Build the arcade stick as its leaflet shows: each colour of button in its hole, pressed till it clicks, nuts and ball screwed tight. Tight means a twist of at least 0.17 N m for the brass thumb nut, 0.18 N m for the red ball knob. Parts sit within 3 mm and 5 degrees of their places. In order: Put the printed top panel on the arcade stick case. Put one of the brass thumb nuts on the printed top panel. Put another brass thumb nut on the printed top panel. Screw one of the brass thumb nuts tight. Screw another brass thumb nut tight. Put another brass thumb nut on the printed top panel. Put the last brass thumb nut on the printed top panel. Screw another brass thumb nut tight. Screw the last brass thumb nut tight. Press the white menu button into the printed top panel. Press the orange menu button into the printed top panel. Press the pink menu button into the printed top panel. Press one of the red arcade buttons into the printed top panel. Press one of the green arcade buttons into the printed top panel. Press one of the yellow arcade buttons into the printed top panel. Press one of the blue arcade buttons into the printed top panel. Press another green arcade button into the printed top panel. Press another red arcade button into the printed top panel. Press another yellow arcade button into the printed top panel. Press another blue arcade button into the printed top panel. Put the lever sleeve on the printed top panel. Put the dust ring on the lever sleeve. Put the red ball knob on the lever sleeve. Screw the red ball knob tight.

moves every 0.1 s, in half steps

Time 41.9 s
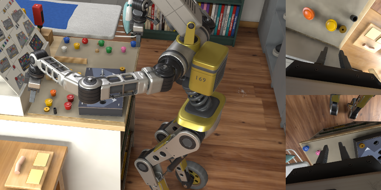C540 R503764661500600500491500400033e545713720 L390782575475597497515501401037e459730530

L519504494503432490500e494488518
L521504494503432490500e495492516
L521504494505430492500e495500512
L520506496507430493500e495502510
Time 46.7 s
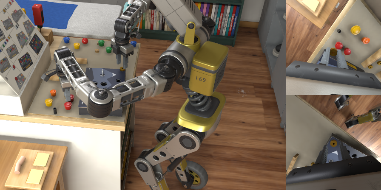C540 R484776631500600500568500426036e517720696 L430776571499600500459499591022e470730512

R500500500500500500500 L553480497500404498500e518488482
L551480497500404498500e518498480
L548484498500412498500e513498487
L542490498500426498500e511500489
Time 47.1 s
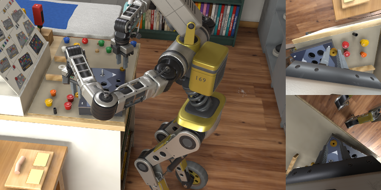C540 R484776631500600500568500427036e517720696 L440773570500600500411500545022e473728508

R500500502 L528500499500448498500
L516510499500468498500
L506510501500484500500
L502504500
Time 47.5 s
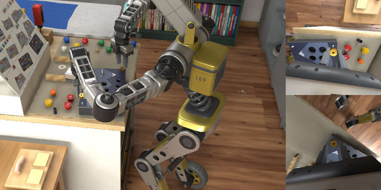C540 R484776632500600500568500426036e517720696 L444774570500600500403500525022e475729506

hold
hold
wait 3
L500516500
L500532498
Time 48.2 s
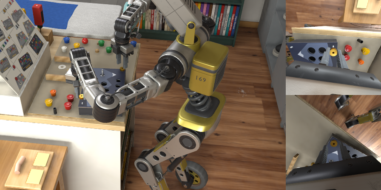C540 R484776632500600500568500426036e517720696 L444776570500600500403500526022e475730506

L500534496
L500528498
L500520500
L500514500
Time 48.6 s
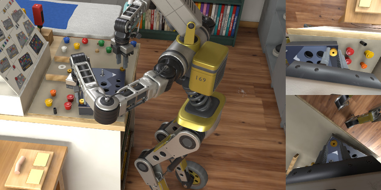C540 R484776632500600500568500426036e517720696 L444781570500600500403500526022e476731505

L500508500
hold
hold
R500514498
R502526498
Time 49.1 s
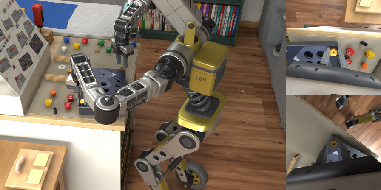C540 R484776632500600500568500426036e517720696 L444782570500600500403500526022e475731505

R502530498
R500524500
R498514500
hold
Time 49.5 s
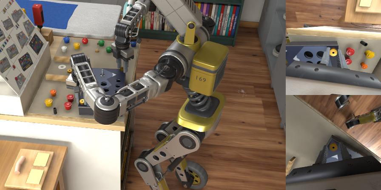C540 R485782631500600500568500427036e517723696 L444782570500600500403500526022e476731505

hold
R500500500500500500483
hold
hold
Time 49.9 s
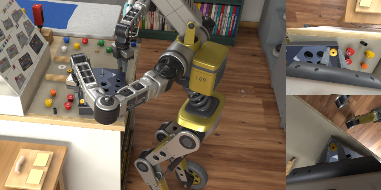C540 R485782631500600500568500427023e517723696 L444782570500600500403500526022e476731505

hold
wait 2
R498502500500548500500 L500504500500546500500
R498504500500596500500 L500504500500590500500
R498504500500612500500 L500504500500606500500
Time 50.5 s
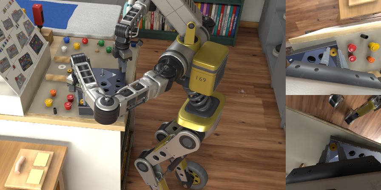C540 R485782631500600500548500412023e517722696 L444782570500600500412500547022e475731505

R500504500500614500500 L500504500500608500500
R500504500500614500500e502482496 L500504500500608500500e500496500
R500504500500614500500 L500504500500608500500
R500504500500614500500 L500504500500608500500
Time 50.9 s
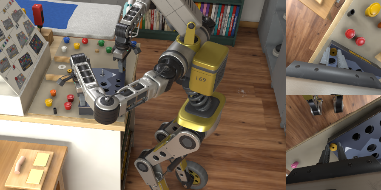C540 R485782631500600500465500406023e517719695 L444782570500600500472500596022e475731505

R500504500500614500500 L500504500500608500500
R500504500500614500500 L500504500500608500500
R500504500500614500500e503480494 L500504500500610500500
R500504500500616500500 L500504500500610500500
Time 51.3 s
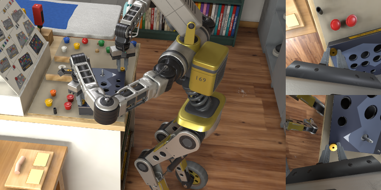C540 R485782631500600500403500476023e518716695 L444782570500600500559500581022e475732505

R500504500500616500500 L500504500500608500500
R500504500500614500500 L500504500500608500500e502498498
R500504500500614500500 L500504500500608500500
R500504500500614500500e505476492 L500504500500608500500
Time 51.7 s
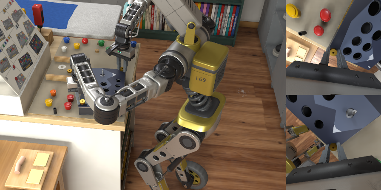C540 R485782631500600500413500549023e518712693 L444782570500600500597500523022e475732505

R500504500500614500500 L500504500500608500500
R500504500500614500500 L500504500500608500500
R500504500500614500500 L500504500500608500500
R500504500500614500500e507472489 L500504500500608500500e500496498
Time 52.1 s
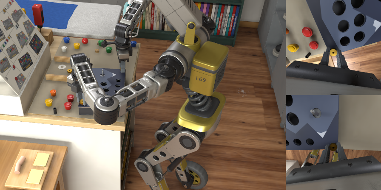C540 R485782631500600500481500598023e519707691 L444782570500600500584500445022e475732505

R500504500500614500500 L500504500500608500500
R500504500500614500500 L500504500500610500500
R500504500500614500500 L500504500500610500500
R500504500500614500500e508468479 L500504500500608500500
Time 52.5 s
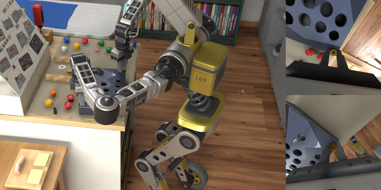C540 R485782631500600500571500571023e521701688 L444782570500600500508500400022e475732505

R500504500500614500500 L500504500500608500500
R500504500500614500500 L500504500500608500500
R500504500500606500500 L500504500500600500500
R500504500500566500500 L500504500500564500500
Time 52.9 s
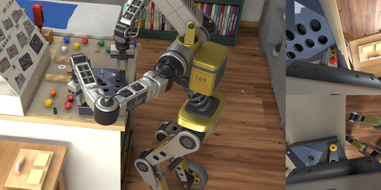C540 R485782631500600500600500504023e523694683 L444782570500600500442500419022e475732505

R500504500500522500510 L500504500500524500510
R500502500500502500508 L500504500500504500509
R500502500
R500500500500500500500
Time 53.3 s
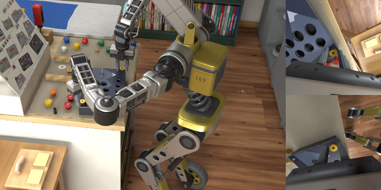C540 R485783631500600500599500485031e523693682 L444783570500600500428500431031e475733505

hold
hold
hold
R500498500500452500500 L500498500500454500500e502492500
R500498500500406500500 L500496500500406500500
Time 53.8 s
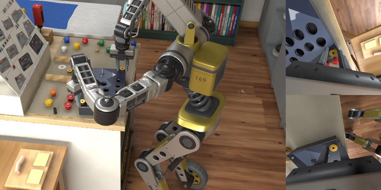C540 R485782631500600500600500499031e522694683 L444783570500600500438500422031e475732505

R500498500500390500500 L498496502500390500500
R500500500500388500500 L500500500500388500500
R498500500500388500500 L500500500500388500500
R498500500500390500500 L500500500500388500500
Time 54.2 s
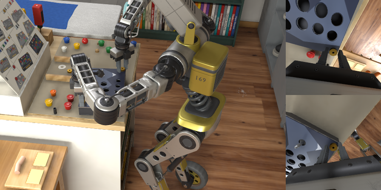C540 R484782631500600500568500574031e520701688 L444782570500600500517500401031e475732505

R500500500500390500500 L500500500502388500500
R500502500500388500500e497520512 L500500500502390500500e502494498
R500502500500388500500 L500500500500390500500
R500500500500388502500 L500500500500388500500
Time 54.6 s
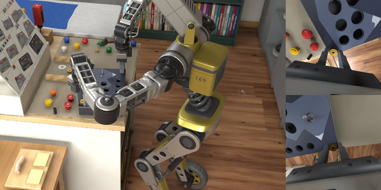C540 R484782631500600500490500599031e519707691 L444782570500600500585500447031e475731505

R500500500500388500500 L500500500500388500500
R500500500500388500500 L500500500500388500500
R500500500500390500500 L500500500500388500500
R502500500500390500500 L500500500500388500500
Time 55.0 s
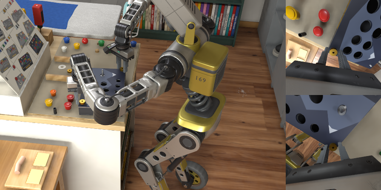C540 R484782632500600500425500567031e518712693 L444782570500600500598500518031e475732505

R500500500500388500500e497514506 L500500500500388500500e500494500
R500502500500388500500 L500500500500388500500
R500500500500388500500 L500500500500390500500
R500500500500388500500 L500500500500390500500
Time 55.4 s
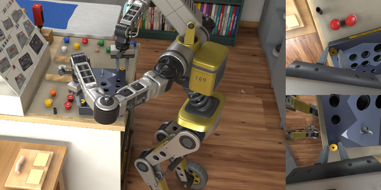C540 R485782632500600500402500478031e518716695 L444782570500600500542500591031e475731505

R498500500500388500500 L500500500500388500500
R500500500500388500500 L500500500500388500500
R500500500500390500500e498510502 L500500500500388500500e502494500
R502502500502390500500 L500500500500388500500
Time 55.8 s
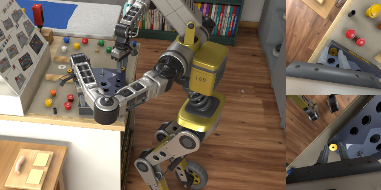C540 R484782632500600500452500412031e517720696 L444782570500600500460500592031e475731505

R500500500502388500500 L500500500500388500500
R500500500500388500500 L500502500500388500500
R500500500500388500500 L500500500500388500500
R500500500500396500500 L500500500500396500500
